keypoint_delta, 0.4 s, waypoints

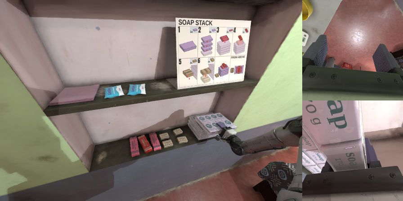R 492 561 513, -22 1 98, 0 -100 1, 40. L -506 307 -110, 0 100 0, 74 0 67, 94. Head -42 33. Camera 716, 0 55 84, 100 0 0

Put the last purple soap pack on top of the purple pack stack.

R502505501500481500500508498 L500500501
